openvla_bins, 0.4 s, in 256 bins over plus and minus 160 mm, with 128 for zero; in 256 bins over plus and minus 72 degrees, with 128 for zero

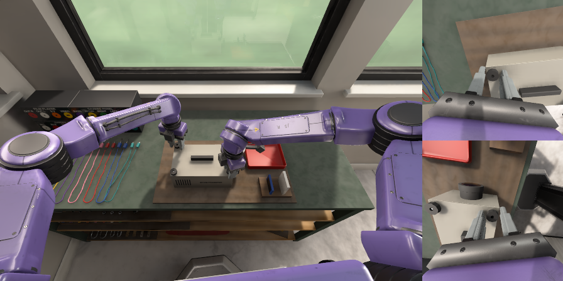R 71 113 668, 0 62 78, 31 75 -59, 34. L -142 17 743, 0 62 78, 95 24 -18, 34. Base. Head -6 52. Camera 724, 0 -62 -78

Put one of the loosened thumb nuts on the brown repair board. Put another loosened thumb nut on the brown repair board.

128 128 128 128 149 154 92 128 128 128 128 149 154 92 128 128 128 128 128
